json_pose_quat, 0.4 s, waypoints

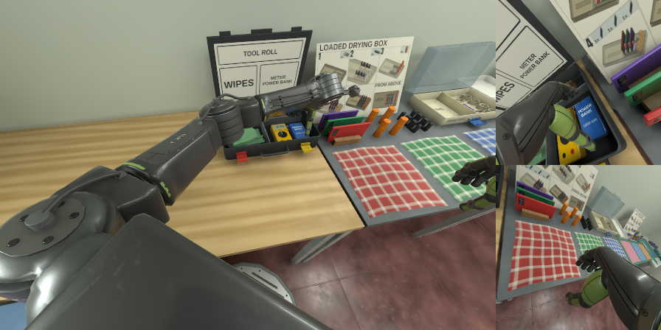R 484 -302 161, 3 0 -100, 100 -1 3, 60, tips 15 9 124, 21 85 125, 4 84 125, -13 85 122, -28 86 109. L 671 106 68, 1 0 -100, -78 -62 0, 96, tips 15 12 123, 21 -106 124, 4 -105 126, -13 -107 122, -28 -103 103. Base. Head 28 52. Camera 89 33 506, 54 29 -79, 47 -88 0
{"right": {"position": [0.484, -0.302, 0.161], "rotation": [0.011, 0.711, 0.703, 0.011], "gripper": 0.060, "thumb": [0.015, 0.009, 0.124], "index": [0.021, 0.085, 0.125], "middle": [0.004, 0.084, 0.125], "ring": [-0.013, 0.085, 0.122], "little": [-0.028, 0.086, 0.109]}, "left": {"position": [0.671, 0.106, 0.068], "rotation": [0.000, -0.901, 0.434, -0.004], "gripper": 0.096, "thumb": [0.015, 0.012, 0.123], "index": [0.021, -0.106, 0.124], "middle": [0.004, -0.105, 0.126], "ring": [-0.013, -0.107, 0.122], "little": [-0.028, -0.103, 0.103]}, "base": [0.000, 0.000, 0.000], "head": [0.487, 0.909]}

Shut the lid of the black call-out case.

{"right": {"position": [0.484, -0.303, 0.161], "gripper": 0.061}, "left": {"position": [0.652, 0.113, 0.129], "rotation": [0.004, -0.899, 0.434, -0.055], "gripper": 0.086, "thumb": [0.015, 0.004, 0.124], "index": [0.021, -0.098, 0.126], "middle": [0.004, -0.096, 0.125], "ring": [-0.013, -0.099, 0.122], "little": [-0.027, -0.096, 0.107]}}
